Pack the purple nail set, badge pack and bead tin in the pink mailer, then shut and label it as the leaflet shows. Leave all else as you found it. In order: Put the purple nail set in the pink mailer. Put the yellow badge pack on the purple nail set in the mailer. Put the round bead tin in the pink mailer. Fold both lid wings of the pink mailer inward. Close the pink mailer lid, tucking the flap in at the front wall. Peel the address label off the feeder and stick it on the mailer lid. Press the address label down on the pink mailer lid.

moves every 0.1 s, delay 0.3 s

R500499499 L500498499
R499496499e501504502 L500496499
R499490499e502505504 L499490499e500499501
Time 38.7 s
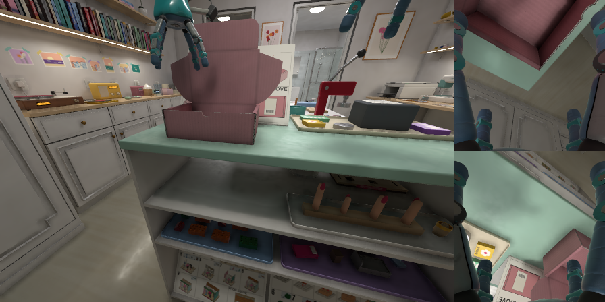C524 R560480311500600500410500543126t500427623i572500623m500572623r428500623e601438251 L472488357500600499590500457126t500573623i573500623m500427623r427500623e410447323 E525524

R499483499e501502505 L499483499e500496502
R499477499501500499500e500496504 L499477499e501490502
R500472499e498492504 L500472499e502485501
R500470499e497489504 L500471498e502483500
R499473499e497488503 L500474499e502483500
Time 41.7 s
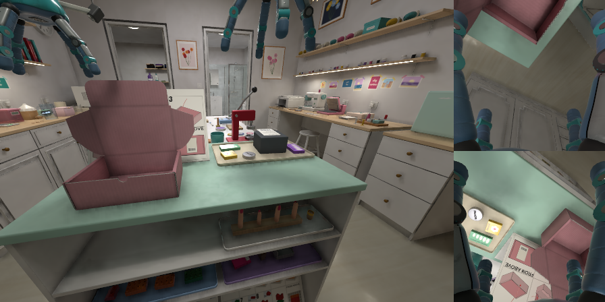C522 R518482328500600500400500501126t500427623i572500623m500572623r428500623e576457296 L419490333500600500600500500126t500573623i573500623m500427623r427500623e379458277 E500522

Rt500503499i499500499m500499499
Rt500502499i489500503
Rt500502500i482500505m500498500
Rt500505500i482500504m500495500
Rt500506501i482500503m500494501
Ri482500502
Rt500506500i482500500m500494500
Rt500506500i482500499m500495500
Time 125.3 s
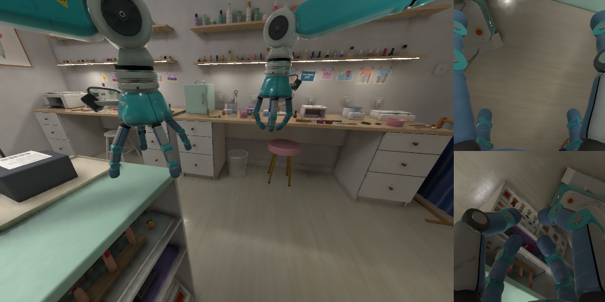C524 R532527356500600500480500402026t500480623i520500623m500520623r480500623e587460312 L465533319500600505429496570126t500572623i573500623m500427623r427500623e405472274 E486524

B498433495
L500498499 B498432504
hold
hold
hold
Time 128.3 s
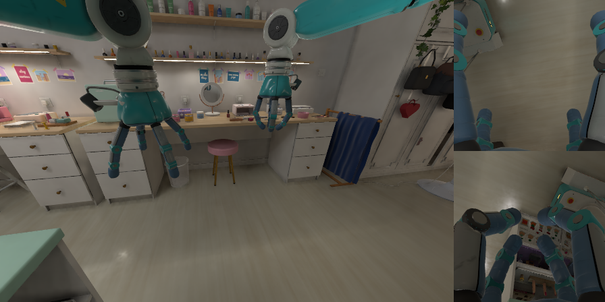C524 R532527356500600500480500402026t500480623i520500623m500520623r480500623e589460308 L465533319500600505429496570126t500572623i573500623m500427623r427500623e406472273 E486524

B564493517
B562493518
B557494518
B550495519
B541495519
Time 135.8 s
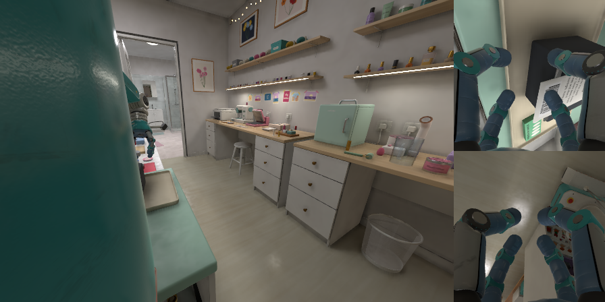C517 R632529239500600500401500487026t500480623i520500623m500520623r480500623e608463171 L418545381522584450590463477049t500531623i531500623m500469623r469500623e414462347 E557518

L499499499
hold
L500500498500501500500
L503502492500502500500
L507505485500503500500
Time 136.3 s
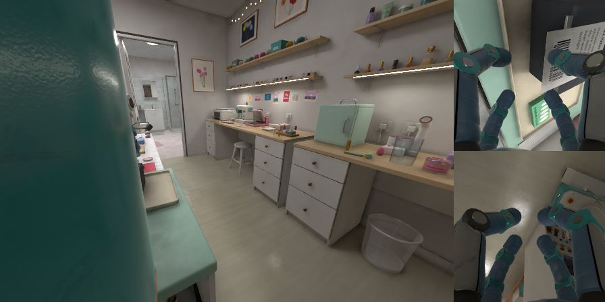C517 R632529239500600500401500487026t500480623i520500623m500520623r480500623e608463171 L411545378522583448588460474049t500531623i531500623m500469623r469500623e413462346 E557518

L507504482
L506502482
L506500483
L506499485
L503499490
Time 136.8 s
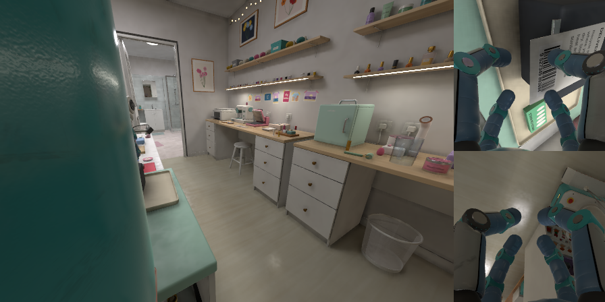C517 R632529239500600500401500487026t500480623i520500623m500520623r480500623e608463171 L413547372520583448587460471049t500531623i531500623m500469623r469500623e413458345 E557518

L501499496
hold
hold
L499498501t500497500i496500500m500503500r504500500
L499498501t500496500i495500500m500504500
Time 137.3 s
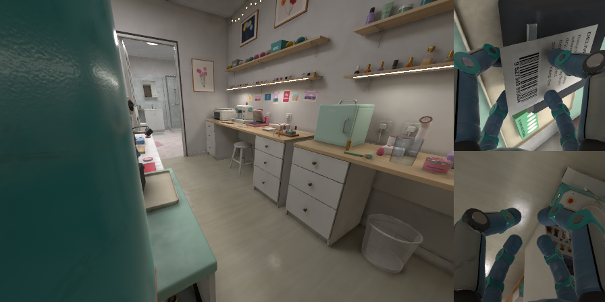C517 R632529239500600500401500487026t500480623i520500623m500520623r480500623e608463171 L415547367520583448587461471049t500531623i531500623m500469623r469500623e414452344 E557518

L499498501r504500500
L499498501t500496500i495500500m500504500r504500500
L499497501t500496500i495500500m500504500r504500500
L499497501i495500500r504500500
L499497501t500496500i495500500m500504500r504500500
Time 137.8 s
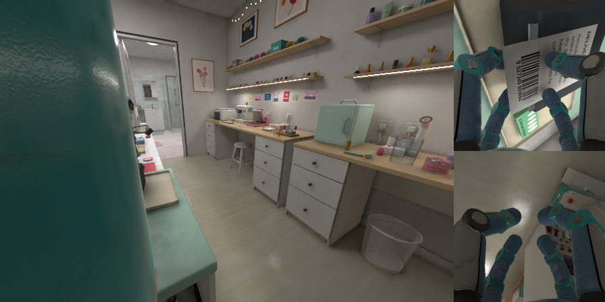C517 R632529239500600500401500487026t500480623i520500623m500520623r480500623e608463171 L415546367520583448587461471042t500528623i527500623m500473623r472500623e414453344 E557518

L499498501t500496500i495500500m500504500r504500500
L499498501i495500500m500504500r504500500
L499497501t500496500i495500500m500504500r504500500
L499497501t500496500i495500500m500504500r504500500
L499497502i495500500m500504500r505500500
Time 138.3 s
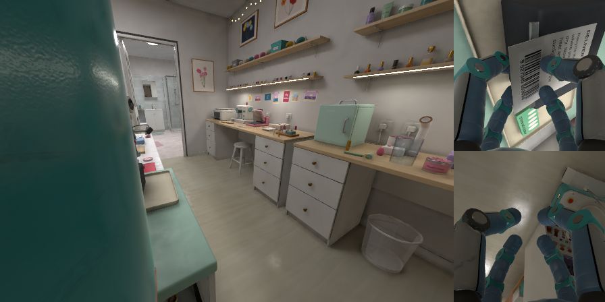C517 R632529239500600500401500487026t500480623i520500623m500520623r480500623e608463171 L415546368520583448587460471031t500522623i520500623m500478623r477500623e414453344 E557518

Lt500496500i495500500m500504500r505500500
L499498501t500496500i495500500m500504500r505500500
Li494500500m500504500r505500500
Lt500496500i494500499m500504500r505500500
Lt500496500i494500499m500504500r505500500
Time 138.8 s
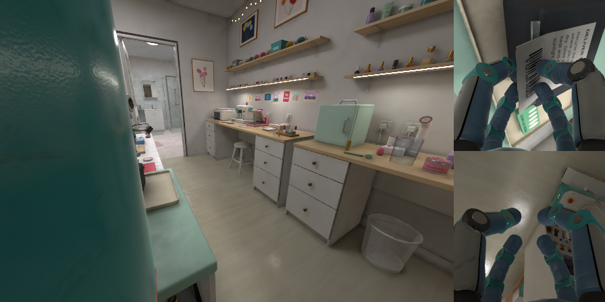C517 R632529239500600500401500487026t500480623i520500623m500520623r480500623e608463171 L415545369520583448587460471020t500517623i514500623m500483623r483500623e414453344 E557518

Lt500496500i499500499m500505500r500500499
Lt500496500i499500499m500505500r500500499
Lt500496500m500505500r500500499
Lt500501500m500505500
Lt500497498i494500497m500505497r504500498
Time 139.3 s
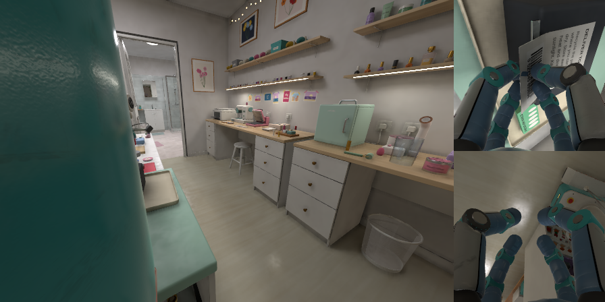C517 R632529239500600500401500487026t500480623i520500623m500520623r480500623e608463171 L415545369520583447587460471009t500511623i510500624m500488623r486500624e414453344 E557518

L499496500t500494497i489500495m500509494r509500496
L499490501t500493497i489500495m500509494r509500496
L498483502t500493497i490500495m500509495r509500496
L498477502t500496498i492500496m500506497r505500498
L499472501t500497498m500506496r503500498e500484492
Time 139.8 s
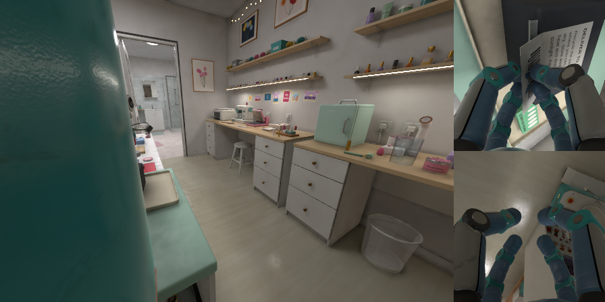C517 R632529239500600500401500487026t500480623i520500623m500520623r480500623e608463171 L415544369520582447587460471004t500509622i508500623m500492622r489500622e414453344 E557518

L500466501i492500495
L499462501
L498461501
L500470500i493500496
L500486500
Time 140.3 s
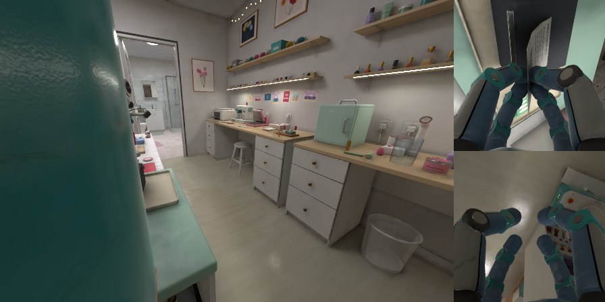C517 R632529239500600500401500487026t500480623i520500623m500520623r480500623e608463171 L414529370520583448587461471002t500508622i507500622m500493622r492500621e415445340 E557518

hold
hold
hold
L522498504501498500500
L544498510501495500500
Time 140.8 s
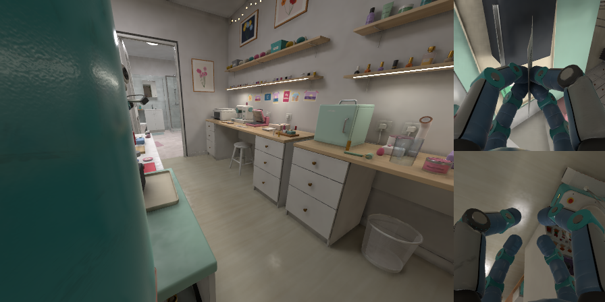C517 R632529239500600500401500487026t500480623i520500623m500520623r480500623e608463171 L414520370520583448587460471002t500508622i507500622m500493621r492500620e416439337 E557518

L553498512501493500500
L553498511501493500500
L552498510502493500500
L552498509502493500500
L553498507501493500500
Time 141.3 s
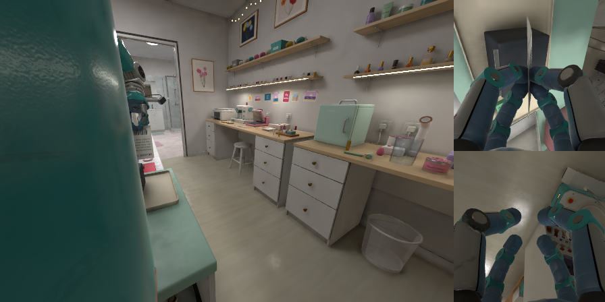C517 R632530239500600500401500487026t500480623i520500623m500520623r480500623e608463171 L432519374524583450589461477002t500508622i507500622m500493621r492500620e417439338 E557518

L553497505501493500500
L553498503502492499500
L552498502501492499500
L553498500501492499500
L553498499501492499500
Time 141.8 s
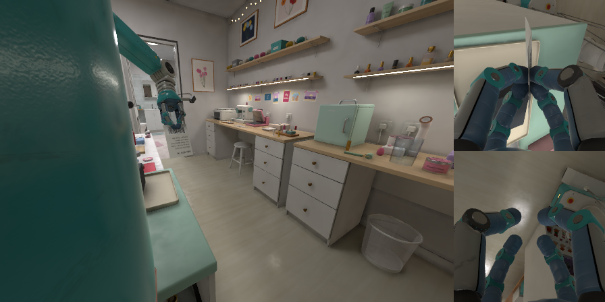C517 R632529239500600500401500487026t500480623i520500623m500520623r480500623e608463171 L464519378530585456592462489002t500508622i507500622m500493621r492500620e418445342 E557518

L554497497501492499500r504501498
L553498495501492500500r504501498
L553498493501492500500r504501498
L553498491500492499500r504501498
L553497489500492499500r504501498
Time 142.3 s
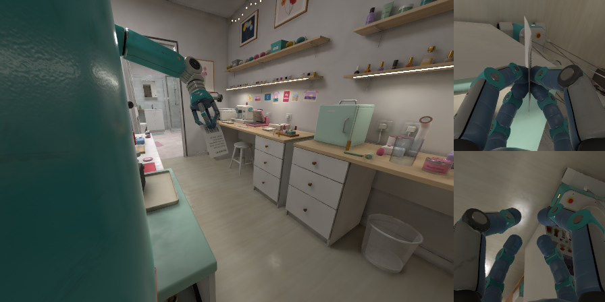C517 R632529239500600500401500487026t500480623i520500623m500520623r480500623e608463171 L491518377536585461592461500002t500508622i507500622m500493621r492500620e419458348 E557518

L552498487501492499500r504501498
L551498484501492499500r504501498
L551498483500492498500m500506497r504501498
L550498481500492498500r504501498
L549498479500492499500r504501498
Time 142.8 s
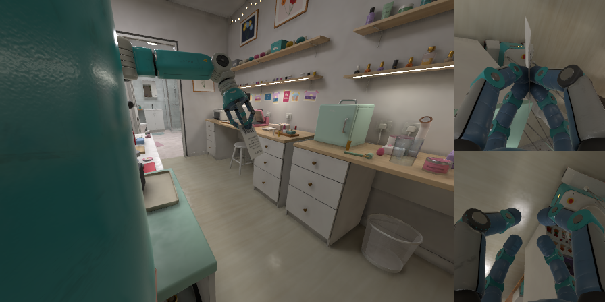C517 R632529239500600500401500487026t500480623i520500623m500520623r480500623e608463171 L520518372541585468591461513002t500508622i507500622m500493621r492500620e431474356 E557518

L548498477500492499500r504501498
L547498475500491498500r504501498
L545498473500491498500r504501498
L545497472500492498500r504501498
L544497470500492498500r504501498
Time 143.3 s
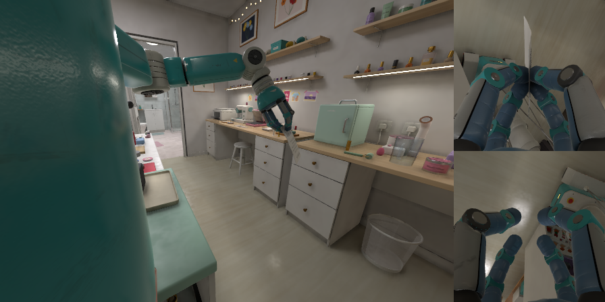C517 R632529239500600500401500487026t500480623i520500623m500520623r480500623e608463171 L547518361547584474587459527002t500508622i507500622m500493621r492500620e450482359 E557518

L542498467500491498500r504501498
L540498465500491498500r504501498
L539498464500491497500r504501498
L537498462499491497500r504502498
L535498460499491497500r504502498
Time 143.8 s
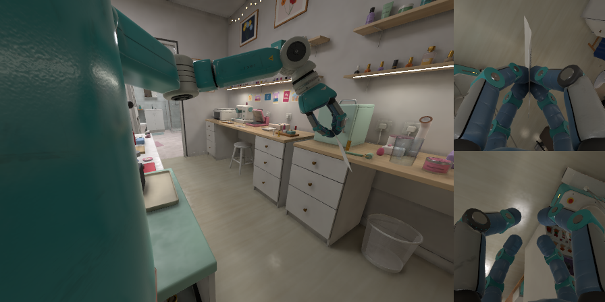C517 R632530239500600500401500487026t500480623i520500623m500520623r480500623e608463171 L571517344553583482581457540002t500508622i507500622m500493621r492500620e470485358 E557518

L533498458499491497500r503502499
L531498456499491497500r503502499
L529498455499491497500r503502499
L527499453499491497500r504502498
L524499451499491497500r504502498
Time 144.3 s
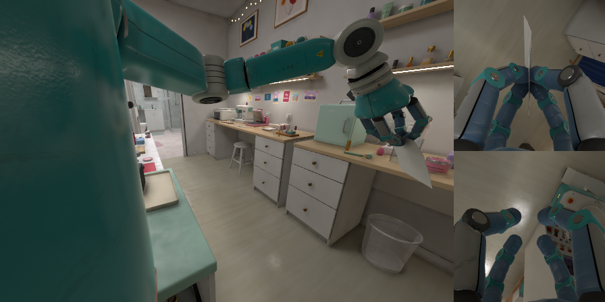C517 R632530239500600500401500487026t500480623i520500623m500520623r480500623e608463171 L591517323560580490571454554002t500508622i507500622m500493622r492500621e490487351 E557518

L521498450499492497500r504502498
L518499449499492496500r503502499
L515499449498491496500i492500496r503502499
L512499447498491496500r503502499
L510498446498491496500r504502498
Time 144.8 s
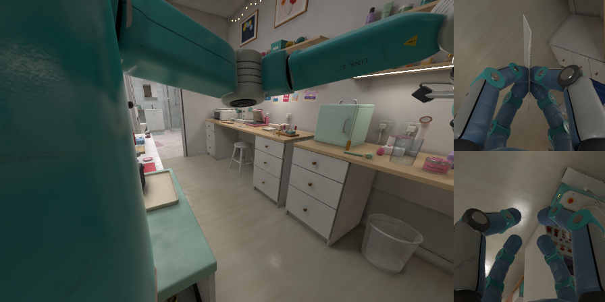C517 R632529239500600500401500487026t500480623i520500623m500520623r480500623e608463171 L606517295565576500557451566002t500508622i507500622m500493622r492500621e512489334 E557518

L508499446499492496500t501498499r504502498
L506499450499492496500r504502498
L503499469i492500495r503502498
L500499489r503502498
Lr503502498
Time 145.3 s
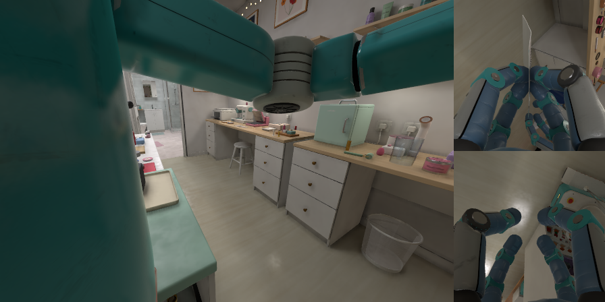C517 R632530239500600500401500487026t500480623i520500623m500520623r480500623e608463171 L612517269569572507544450575002t500508622i507500622m500493622r492500621e524491318 E557518

Lt501497498i493500496r503502498
Lr503502498 E498501
L499498499r503502498 E484502
Lr503502499 E457504
Lr503502499 E423507
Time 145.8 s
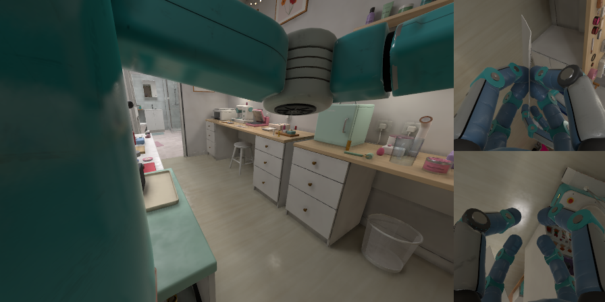C517 R632530239500600500401500487026t500480623i520500623m500520623r480500623e608463171 L612518264570571509541450576002t500508622i507500622m500493622r492500620e527491312 E557518

Lr503502499 E392510
Lr504502499 E369513
Lr504502498 E358514
Lr504502498 E359514
Li492500496r503502498 E374512
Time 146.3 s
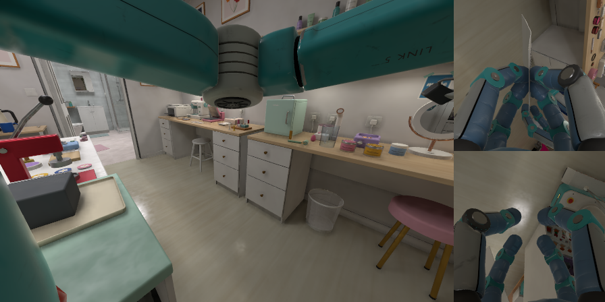C519 R621529283500600500411500455026t500480623i520500623m500520623r480500623e620462210 L593517299563571532513450586002t500508622i507500622m500493622r492500621e497490316 E538520

Lt501498499r503502498 E400509
Lt501498499r503502498 E436506
Lt501497499i493500496r503502498
Lr503502498
hold
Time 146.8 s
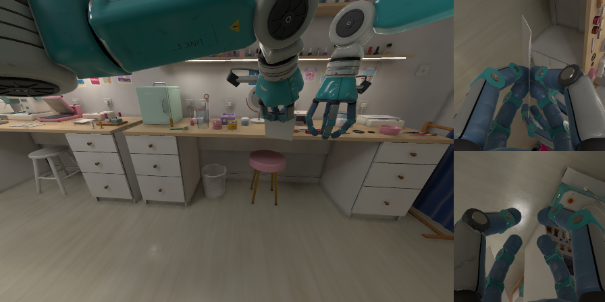C523 R559527346500600500459500409026t500480623i520500623m500520623r480500623e604460290 L527515342529571565456450575002t500508622i507500622m500493622r492500621e442489294 E499524

hold
hold
Lr503500499
Li492500495
Lt501498499i491500495r503502499 B497500501
Lt501497498i493500496r503502498 B490500504
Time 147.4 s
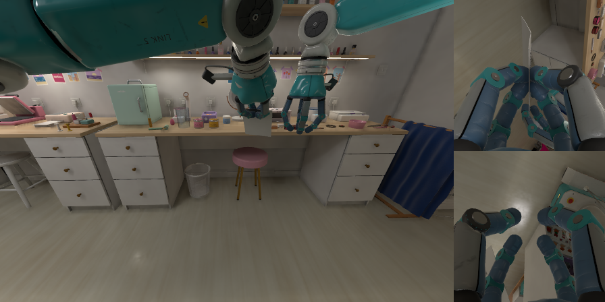C524 R550527350500600500466500406026t500480623i520500623m500520623r480500623e599460297 L519515344524571566451450571002t500508622i507500622m500493622r492500620e437489289 E494524

Lt501497498r503502498 B481500508
Lt501497498r503502498 B471500513
Lr503502499 B463500517
Lr503502499 B455500520
Lr503502499 B448500524
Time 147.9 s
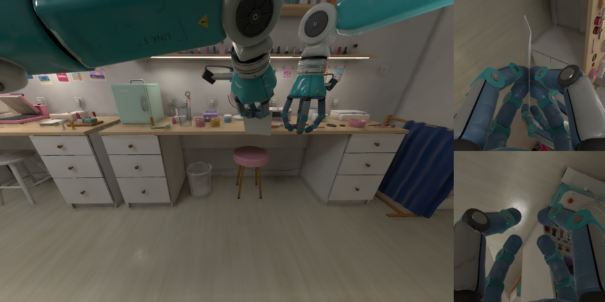C524 R550527350500600500466500406026t500480623i520500623m500520623r480500623e599460298 L519515344524571566451450571002t500508622i507500622m500493622r492500620e437488291 E494524

R500498498 L499498498r503502498 B442500527
Lr503502498 B437501530
Lr503502498 B434501533
R500498499 Lr503502499 B432500539
Lr503502499 B430500541
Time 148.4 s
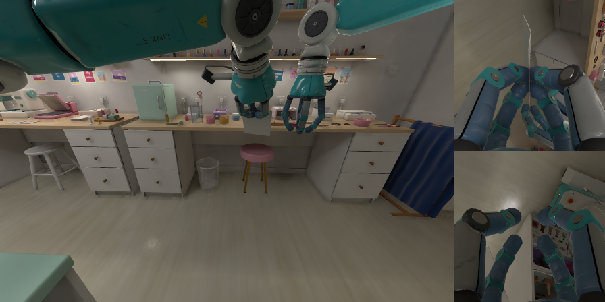C524 R550527350500600500466500406026t500480623i520500623m500520623r480500623e600460300 L518515344524571566451450571002t500508622i507500622m500493622r492500621e437488293 E494524

L500498499500499500500r503502499 B431500542
L501498499r504502498 B433500544
L500499500r503502498 B436500544
Lt501498499i492499495r504503498 B441501543
Lt501498499r503503499 B447501541
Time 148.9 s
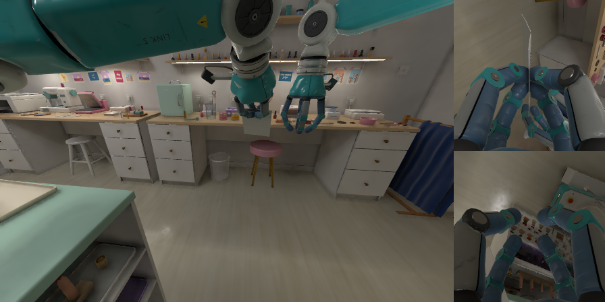C524 R550527350500600500466500406026t500480623i520500623m500520623r480500623e599460300 L518515344524571567450450571002t500508622i507500622m500493622r492500621e437489294 E494524

Lt501497499i493500497r503503499 B454501541
Li493500496r503503498 B461501538
Li492499495r503503498 B469502534
Lt501497498i491499495r503503498 B479502530
L501499500t501498498r503503498 B489503527
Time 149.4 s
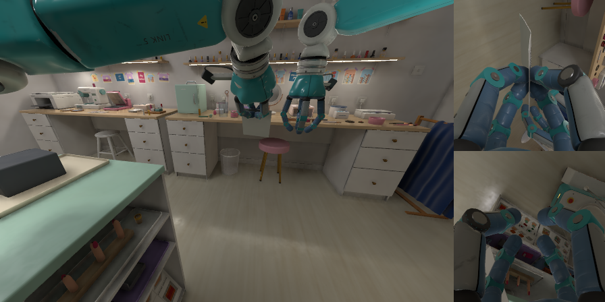C524 R550527350500600500466500406026t500480623i520500623m500520623r480500623e599460299 L518515344524571567450450571002t500508622i507500622m500493622r492500621e437489292 E494524

Lr503503499 B496503520
Lt501497499i493500497r503503499 B500504516
R502499499 L502498499500501500500t501497499r503503499 B501504516
L501497497i493500496r503503498 B501505518
R500498498 Li491499495r503503499 B502506524
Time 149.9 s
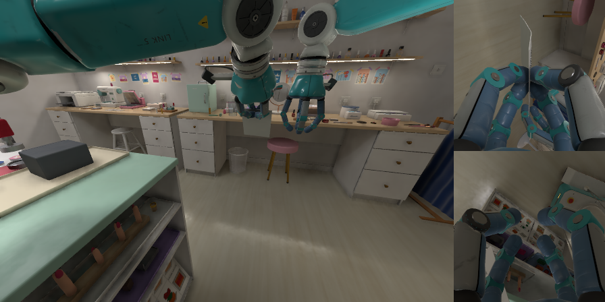C524 R550527350500600500466500406026t500480623i520500623m500520623r480500623e600460297 L518515344524571567450450571002t500508621i507500622m500493622r491500621e438489290 E494524

Li491499495r503503499 B502506530
L498500501t501497498i493500496r503503499 B502507535
R500498499 Lt501497498r504503498 B502509542
R499498498 Li492499495r504503498 B502510546
Lt501497499i492499495r504503498 B502512551
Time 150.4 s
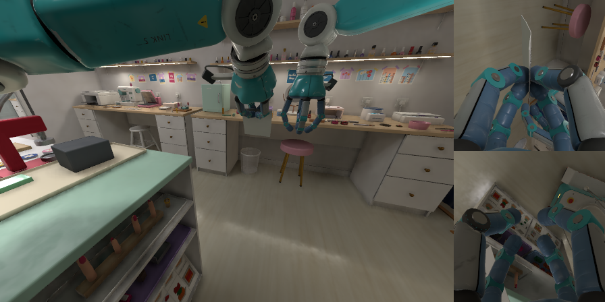C524 R550527350500600500466500406026t500480623i520500623m500520623r480500623e600460296 L518515344524571566451450571002t500508622i507500622m500493622r491500621e438489290 E494524

R499499500 L500499500500499500500t501497499i491499495r503503498 B503514557
Lt501497499r503503498 B503515561
L499499500t501497498i491499495r503503498 B502518561
Lt501497498i491499495r503503498 B502520564
Li491499495r503503499 B502523569
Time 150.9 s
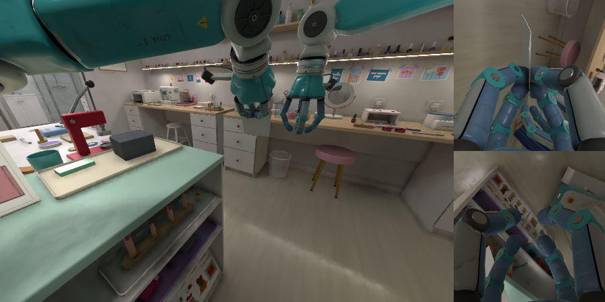C524 R549527350500600500466500406026t500480623i520500623m500520623r480500623e601460295 L518515344524571567450450571002t500508622i507500622m500493622r492500621e439489291 E494524

R498500501 Li491499495r503503499 B502525571
L499499500i491499495r503503499 B502527573
Li492499495r504503498 B502530572
Lt501497499i492499495r503503498 B502534569
L499499500i491499495r503503498 B501537568
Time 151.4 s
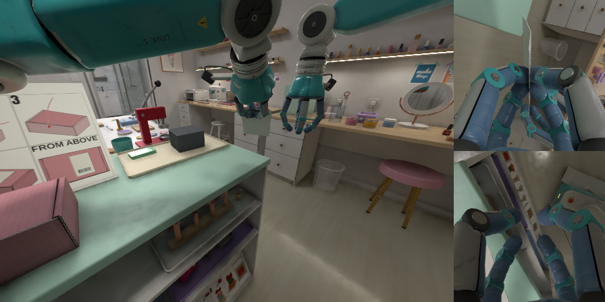C524 R549527350500600500466500406026t500480623i520500623m500520623r480500623e601460294 L518515344524571567450450571002t500508622i507500622m500493622r492500621e439489291 E494524

L499499500i491499495r503503498 B501540564
R501498499 Lt501497498i491499495r503503498 B501543564
Lt501497498i491499495r503503499 B501546562
Li491499495r503503499 B500549561
Li491499495r503503499 B500552559
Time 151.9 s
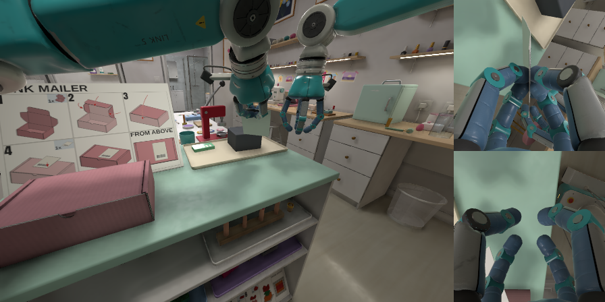C524 R549527350500600500466500406026t500480623i520500623m500520623r480500623e598460298 L518515344524571567450450571002t500508622i507500622m500493622r492500620e436489290 E494524

Li491499495r503503499 B499556556
Lm500507496r504503498 B499559554
Li491499495m500506497r503503499 B499562551
Li490499494m500507496r504504498 B499565547
Lt501496497i491500495m500508495r505503497 B499568543
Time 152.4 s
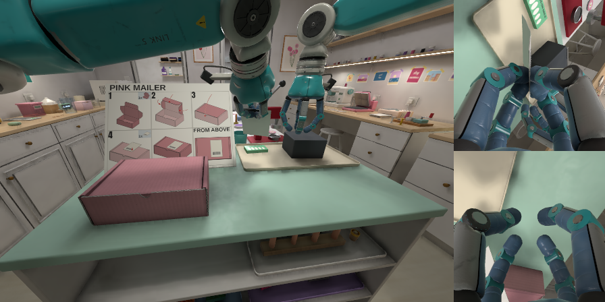C524 R549527350500600500466500406026t500480623i520500623m500520623r480500623e601460295 L518515344524571567450450571002t500508622i507500622m500493622r492500621e439489291 E494524

Lt501496498i492500496m500507496r504503498 B500571539
Li491500495m500508496r505503497 B501573540
Li492500496m500507496r504503498 B501573555
R498497497 Lr504503498 B503574569
L494501503i493500496m500506497r503503498 B507575552
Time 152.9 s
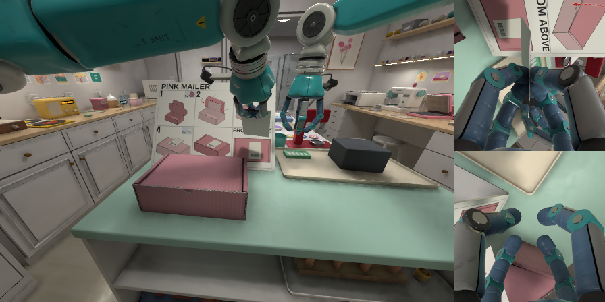C524 R549527350500600500466500406026t500480623i520500623m500520623r480500623e599460297 L518515344524571566450450571002t500508622i507500622m500493621r492500621e437489289 E494524

Lr503503498 B509574526
L507497496i491500495m500507496r504503498 B509576507
R503497496 Lt501497498i491499495r503504498 B507577499
L498498499i493500496r503503498 B505578495
R501499499 Lm500506497r503503499 B504579493
